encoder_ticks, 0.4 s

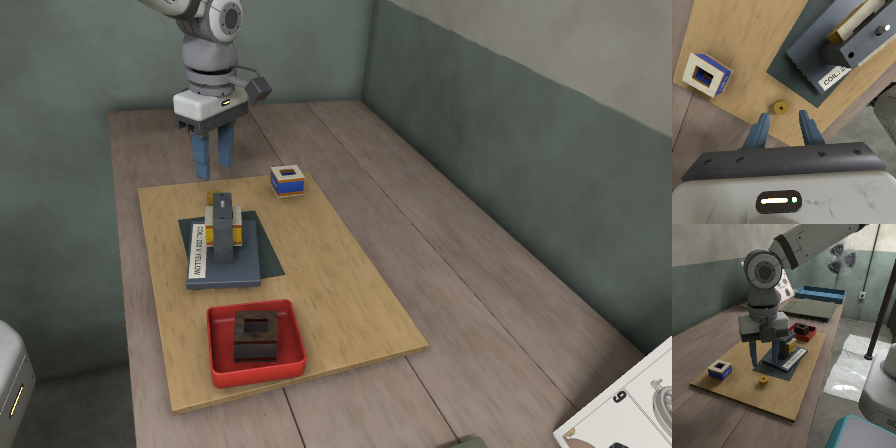R joints -48 22 99 0 60 -94, 408 388 928, 0 0 -100, -61 -79 0, 43. Torso joints 378. Camera 438 -328 1305, 20 81 -56, 98 -17 10
1501,2295,3171,2048,2729,977,43,378

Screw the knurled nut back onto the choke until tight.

1493,2318,3183,2048,2687,934,43,378
